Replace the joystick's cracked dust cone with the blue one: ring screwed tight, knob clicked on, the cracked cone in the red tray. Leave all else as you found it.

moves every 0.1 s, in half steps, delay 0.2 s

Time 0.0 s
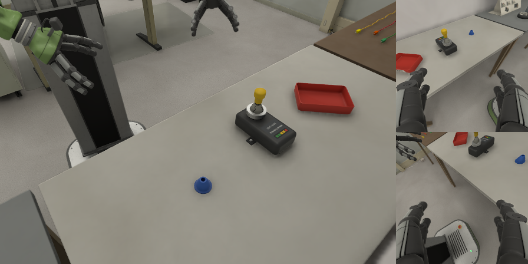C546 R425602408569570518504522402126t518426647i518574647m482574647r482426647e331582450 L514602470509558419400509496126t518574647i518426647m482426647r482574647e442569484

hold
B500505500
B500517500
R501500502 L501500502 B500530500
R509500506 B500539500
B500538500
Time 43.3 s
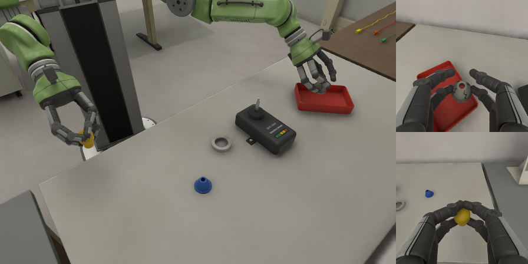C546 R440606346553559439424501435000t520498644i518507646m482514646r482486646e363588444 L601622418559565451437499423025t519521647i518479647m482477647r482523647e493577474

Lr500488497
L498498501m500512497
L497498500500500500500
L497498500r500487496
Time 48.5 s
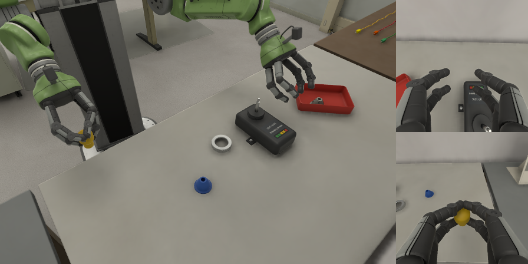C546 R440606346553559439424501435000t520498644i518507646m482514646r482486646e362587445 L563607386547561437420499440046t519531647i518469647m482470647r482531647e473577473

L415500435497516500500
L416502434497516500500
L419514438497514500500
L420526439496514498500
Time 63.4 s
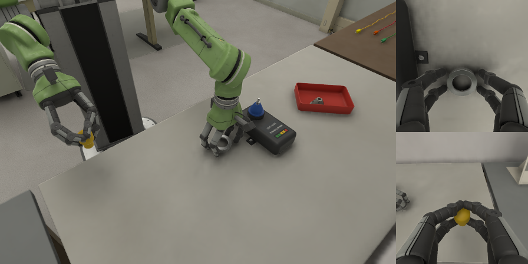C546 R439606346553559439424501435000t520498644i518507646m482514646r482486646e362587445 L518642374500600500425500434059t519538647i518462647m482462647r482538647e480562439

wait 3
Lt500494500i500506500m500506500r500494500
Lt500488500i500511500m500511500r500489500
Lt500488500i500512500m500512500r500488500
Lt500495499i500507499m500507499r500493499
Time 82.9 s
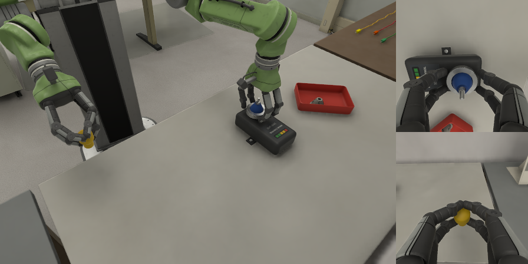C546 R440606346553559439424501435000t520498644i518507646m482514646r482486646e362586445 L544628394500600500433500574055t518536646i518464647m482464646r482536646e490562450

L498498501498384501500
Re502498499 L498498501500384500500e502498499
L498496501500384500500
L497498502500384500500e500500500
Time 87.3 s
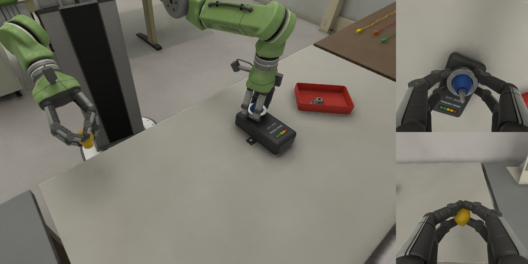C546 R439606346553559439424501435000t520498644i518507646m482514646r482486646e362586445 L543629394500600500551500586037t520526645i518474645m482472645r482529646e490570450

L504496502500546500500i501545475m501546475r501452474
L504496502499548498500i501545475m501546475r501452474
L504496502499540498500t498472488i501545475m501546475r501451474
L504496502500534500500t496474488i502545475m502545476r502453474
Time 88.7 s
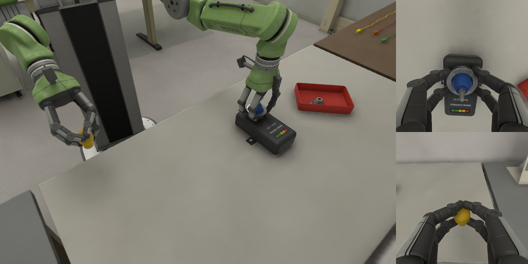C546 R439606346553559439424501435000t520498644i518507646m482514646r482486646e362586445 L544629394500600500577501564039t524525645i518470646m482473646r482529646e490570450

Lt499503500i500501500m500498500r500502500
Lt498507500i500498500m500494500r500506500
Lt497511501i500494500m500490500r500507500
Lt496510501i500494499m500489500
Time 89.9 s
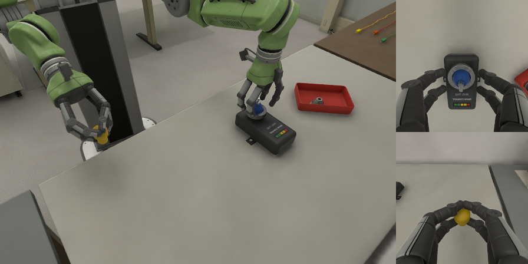C546 R449606350558558442429501430000t520498644i518507646m482514646r482486646e363586443 L544622394500600500580500560060t519538646i518462646m482462646r482538646e490569450

R597496546497478492500t498525483i500459468m500459472r500543471 L557454521
R598498548497478492500t498527480i500456464m500456468r500546467 L580472529
R595498548498476494500 L590482534
R595494548498476494500 L592484536
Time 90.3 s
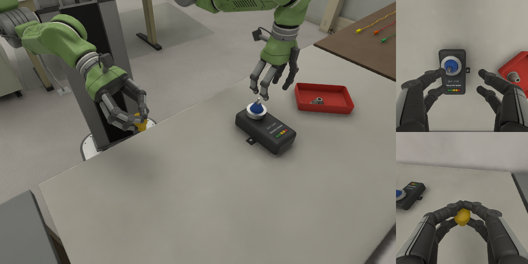C546 R470605360568554451441502419000t520498644i518507646m482514645r482486646e367587439 L553610398499600500580501560060t519538646i518462646m482462646r482538646e495561449

R595496548498478494500 L592484536500500497500
R594496546497478492500 L592484536
R593494544497476492500 L588484533
R594496546498476494500 L580486529
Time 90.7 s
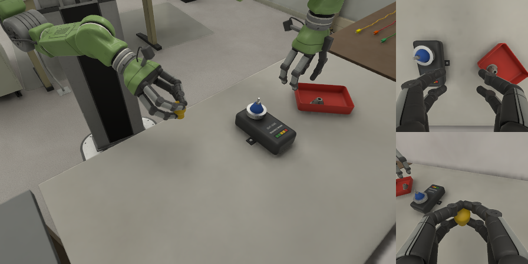C546 R495605372579549463457502410000t520498643i518507646m482514645r482486646e379587433 L577607406499600500580501560060t519538646i518462646m482462646r482538646e513549449

R594496546497478495500 L558490523
R594496546495478493500 L535492514
R593494544497478492500 L516494508
R593494544498478494500
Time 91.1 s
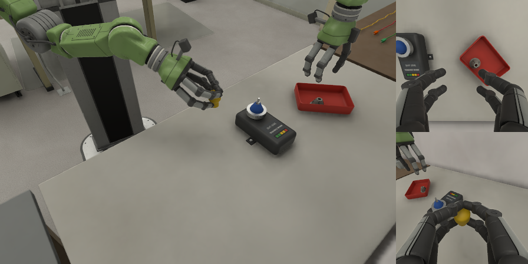C546 R514604381585546474470501405000t520498643i518507646m482514645r482486646e389586429 L590606411499600500580501560060t519538646i518462646m482462646r482538646e522538449

R589498542498478494500
R582504540498482494500
R564514531499488496500
R541520520499494498500
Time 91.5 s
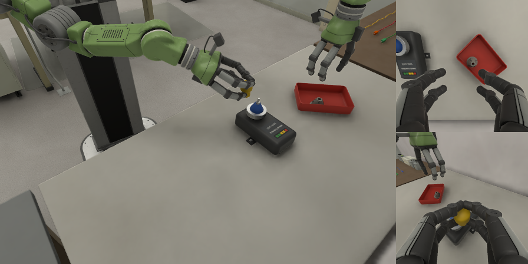C546 R537604391590541488487500401000t520498643i518507646m482514645r482486646e407580425 L592605411500600500580500560060t519538646i518462646m482462646r482538646e524533449

R519518509
R502512503500498500500
R496506501t499522485i500461471m500462475r500540474
Rt499518489i500466478m500467481r500535480
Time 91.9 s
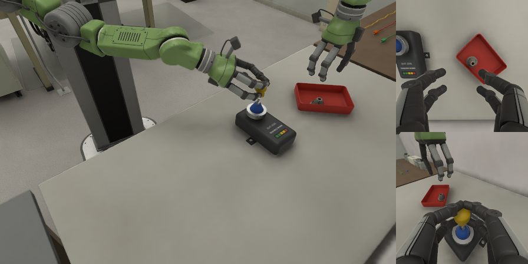C546 R543608394591541491490500401000t520498643i518507646m482514645r482486646e412579425 L592606411500600500580500560060t519538646i518462646m482462646r482538646e524534449

hold
hold
hold
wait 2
R496496501
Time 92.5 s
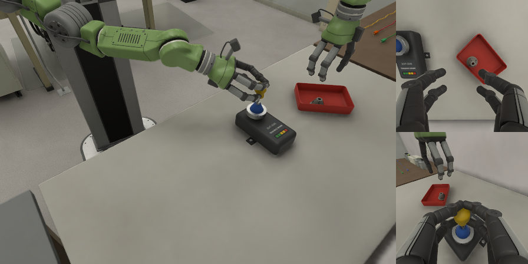C546 R543609394591541491490500400000t520498644i518507646m482514646r482485646e412579425 L592605411500600500580500560060t519538646i518462646m482462646r482538646e524534449

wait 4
R497500502
R497504502
R497506500
R497508500
R497510500
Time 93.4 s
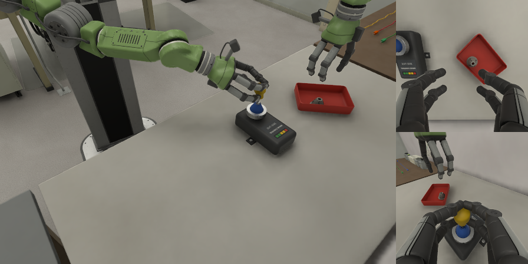C546 R543610394591541491490500400000t520498644i518507646m482514646r482485646e412579425 L592605411500600500580500560060t519538646i518462646m482462646r482538646e524533449

R497510502
R497512502t498522486i500462473m500463477r500539475
R498512501500500500500t498525482i500459468m500459472r500543470
Rt498527480i500456463m500456468r500546466
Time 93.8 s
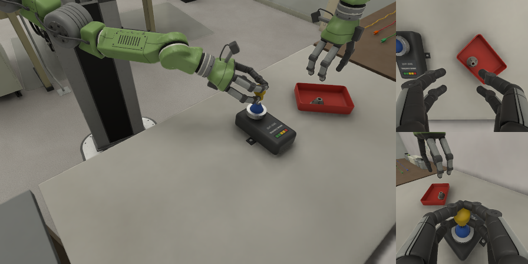C546 R543611394591540491490500400000t520498644i518507646m482514646r482485646e412579424 L591605411500600500580500560060t519538646i518462646m482462646r482538646e524533449

hold
hold
R498504501i500456464e504484499 Le500482500
R498498501e504484499
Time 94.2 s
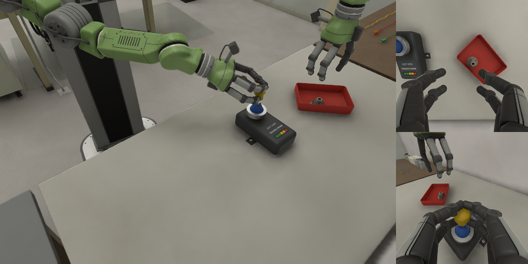C546 R543611394591540491490500400000t520498643i518507646m482514645r482486646e413579424 L591605411500600500580500560060t519538646i518462646m482462646r482538646e524533449

R498496501
R498494501
R501494502 L494494502
hold
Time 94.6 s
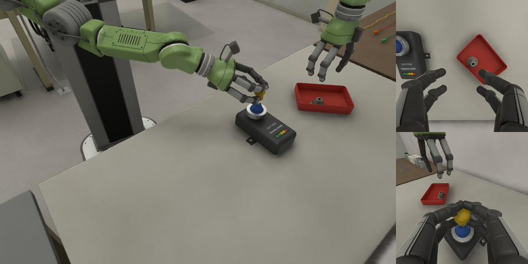C546 R543611394591541491490500400000t520498643i518507646m482514645r482486646e412578424 L592606411500600500580500560060t519538646i518462646m482462646r482538646e524531449

R501500502
R501506502
R497510502t499522485i500461472m500462476r500540474
R496514501t499521486i500463473m500464477r500539476
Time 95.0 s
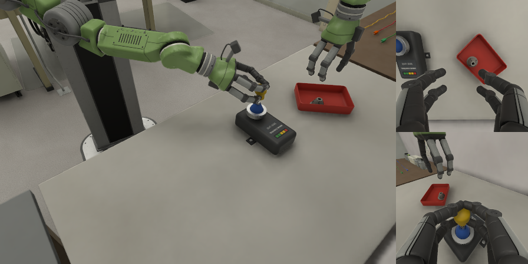C546 R544610394591540491490500400000t520498643i518507646m482514645r482486646e413577424 L592605411500600500580500560060t519538646i518462646m482462646r482538646e524531449

Rt498524483i500459468m500460473r500543471
Rt498527481i500456464m500456469r500546467
hold
hold
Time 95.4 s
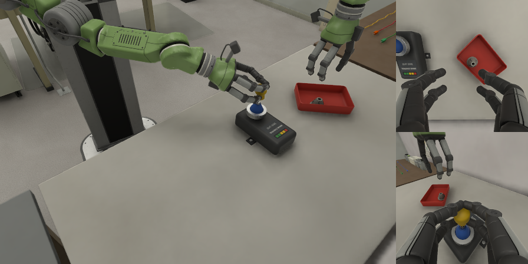C546 R543610394591540491490500400000t520498643i518507646m482514645r482486646e413577424 L591605411500600500580500560060t519538646i518462646m482462646r482538646e524531449

R497508502
R497502502
R497500502
R495498503
R493496505
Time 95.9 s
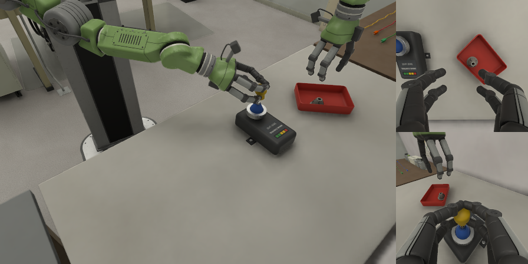C546 R543610394591540491490500400000t520499643i518507646m482514645r482486646e413577424 L591605411500600500580500560060t519538646i518462646m482462646r482538646e524531449

R493498505t498524483i500458467m500459472r500543470
R495502503t499519488i500464476m500466480r500537478
R497506502t499517489i500466477m500468481r500535479
R496510501t499519487i500464475m500466479r500537477
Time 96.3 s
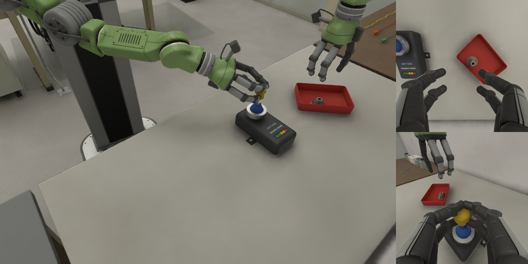C546 R543610395591541491490500400000t520499643i518508646m482513645r482486646e413577425 L592606411500600500580500560060t519538646i518462646m482462646r482538646e524531449

R496514501t498522485i500460470m500462475r500541473
Rt498525482i500457466m500458471r500545469
Rt498526481i500456464m500457469r500546467
hold
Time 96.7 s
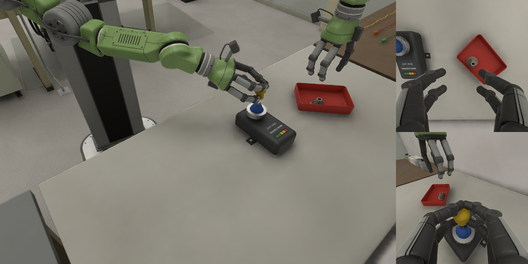C546 R543610395591540491490500400000t520499643i518508646m482514645r482485646e413578425 L591605411500600500580500560060t519538646i518462646m482462646r482538646e524531449

hold
R496508501
R496502501
R496498501
R496496498
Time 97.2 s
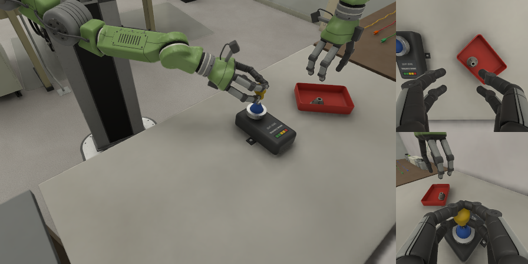C546 R543610395591540491490500400000t520499643i518508646m482513645r482486646e413578425 L591605411500600500580500560060t519538646i518462646m482462646r482538646e524531449

R495496496
R495496496t498521486i500461471m500463476r500540474
R496500498t498517489i500466477m500468481r500535479
R497506500
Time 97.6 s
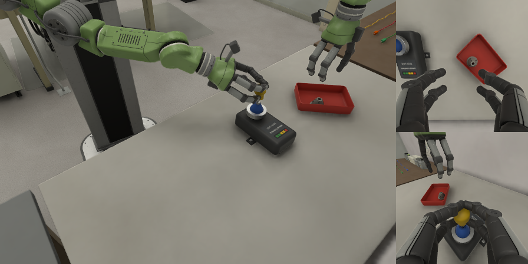C546 R543610394591541491490500400000t520499643i518508646m482513645r482486646e412577425 L592606411500600500580500560060t519538646i518462646m482462646r482538646e524531449

R497508500
R497512500t498521486i500462472m500464477r500540475
Rt498523484i500459468m500460473r500543471
R498512501t498526481i500456463m500457469r500547466
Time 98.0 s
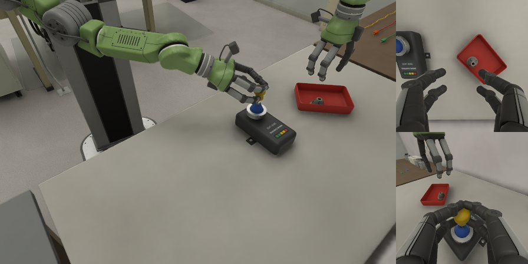C546 R543611394591540491490500400000t520499643i518508646m482513645r482485646e412578424 L591605411500600500580500560060t519538646i518462646m482462646r482538646e524531449

hold
hold
R498506501
R498500501
R498496501
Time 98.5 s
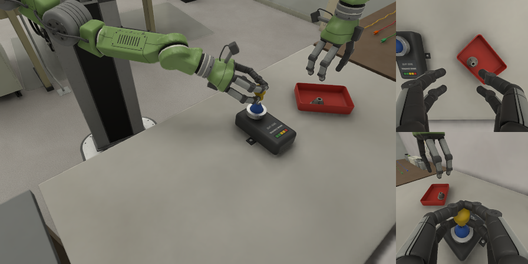C546 R543611394591540491490500400000t520499643i518508646m482513645r482485646e413578424 L591605411500600500580500560060t519538646i518462646m482462646r482538646e524531449

R497494502
R495494503
R493496505t498524483i500458467m500460472r500544470
R495502503t498518489i500464476m500466480r500537478
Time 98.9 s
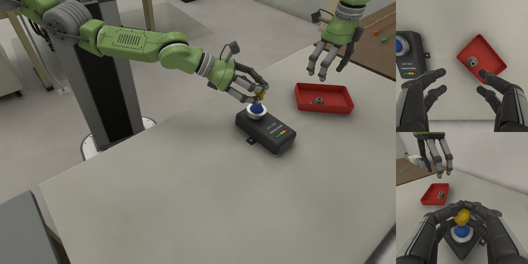C546 R543610394591541491490500400000t520499643i518508646m482513645r482485646e412577424 L592606411500600500580500560060t519538646i518462646m482462646r482538646e524531449

R497506502t498517489i500466477m500468481r500535479
R497508502
R497508502
R497506502t498521486i500462472m500464477r500540475
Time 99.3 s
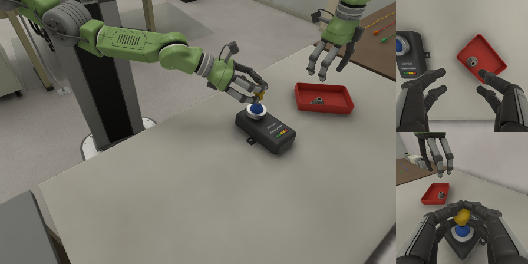C546 R542611394591540491490500400000t520499643i518508646m482513645r482485646e412578425 L592605411500600500580500560060t519538646i518462646m482462646r482538646e524531449

R497502502t498523484i500459468m500460473r500543471
Rt498526481i500456463m500457468r500546466
hold
R497500502
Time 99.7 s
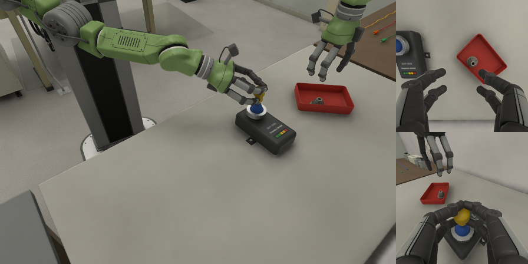C546 R542612394591540491490500400000t520499643i518508646m482513645r482485646e412578425 L592605411500600500580500560060t519538646i518462646m482462646r482538646e524531449

R497504502
R497508502
R498516501m500457469
R498526501
R498532501
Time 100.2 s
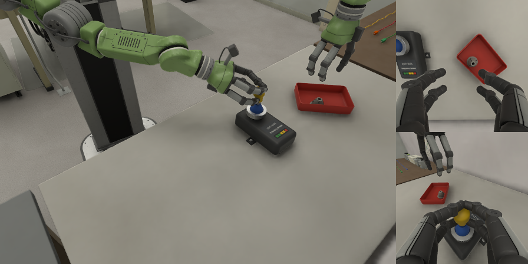C546 R543613394591540491490500400000t520499643i518508646m482513645r482485646e412578424 L591605411500600500580500560060t519538646i518462646m482462646r482538646e524531449

R498540501r500546467
R500544503
R500548503m500458470
hold
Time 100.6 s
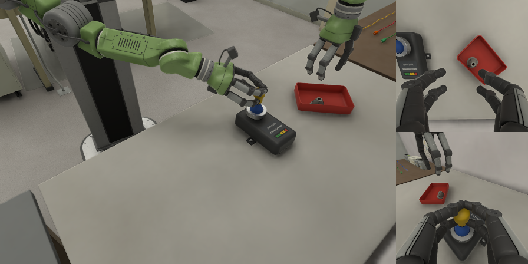C546 R543614394592539491490500400000t520499643i518508646m482513644r482485645e413578424 L591605412500600500580500560060t519538646i518462646m482462646r482538646e524531449

hold
Rm500459471
hold
hold
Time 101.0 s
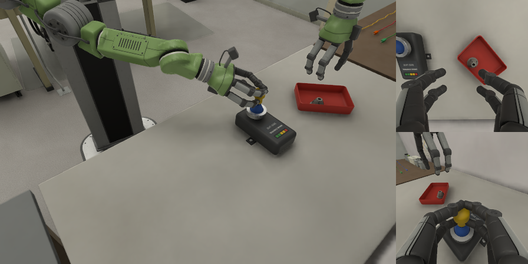C546 R543614394592539491490500400000t521499643i518508646m482512644r482485645e414578424 L590605412500600500580500560060t519538646i518462646m482462646r482538646e524531449

R495536503
R495526503
R495512503
R493498505
R493494505
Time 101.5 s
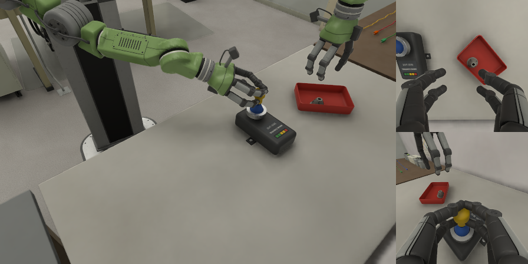C546 R543614394591541491490500400000t521499643i518508646m482512644r482485645e413578424 L591605411500600500580500560060t519538646i518462646m482462646r482538646e524532449

R493490505
hold
R495490503
hold
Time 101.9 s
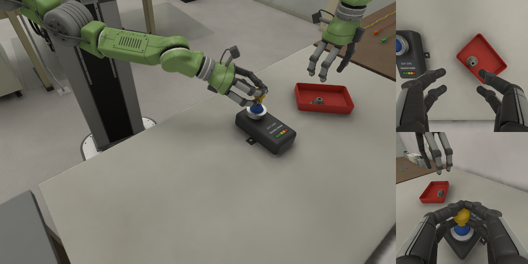C546 R543614394590542491490500400000t520499643i518508646m482513644r482485645e413578424 L592606411500600500580500560060t519538646i518462646m482462646r482538646e524531449

hold
R495494503t498525482i500456464m500459471r500545468
R495496503t498513490i500468477m500470482r500534480
R495498503t499489501i500498495m500496498r500507496
Rt499473503i500521500m500517502r500486501
Rt499471504i500524501m500520502r500482501
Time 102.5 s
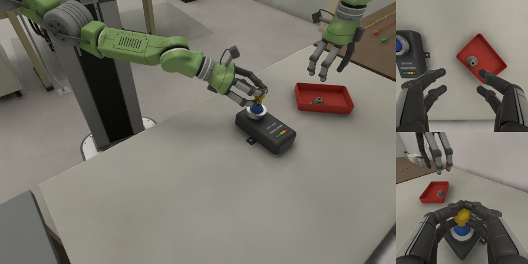C546 R543614394591541491490500400000t520499643i518508646m482513644r482485645e413578424 L592605411500600500580500560060t519538646i518462646m482462646r482538646e524531449

Rt499470504i500526501m500522502r500481501
Rt499488501i500512501m500510501r500490501
Rt499497500i500504500m500502500r500498500
Ri500499500
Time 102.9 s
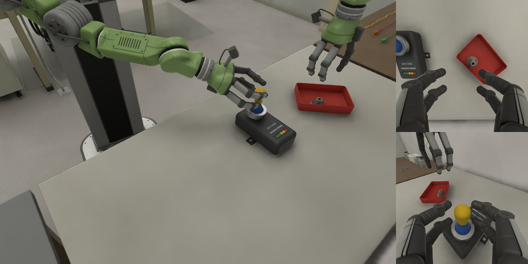C546 R542614394591541491490500400042t519470646i518529646m482530646r482470646e412578425 L592605411500600500580500560060t519538646i518462646m482462646r482538646e524531449

Rt500502500m500498500r500502500
Ri500499500
R496494501
R494486502500502500500
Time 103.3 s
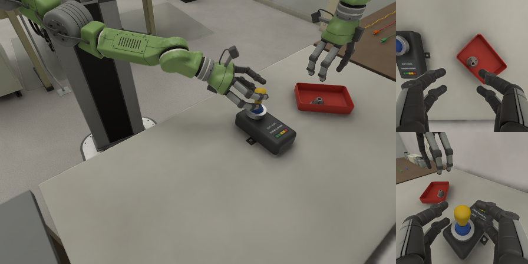C546 R543614394591541491490500400049t519467646i518532646m482533646r482467646e412578424 L592606411500600500580500560060t519538646i518462646m482462646r482538646e524531449

R492478503
R490462503501504502500
R486446498501508504500
R482442481501512504500
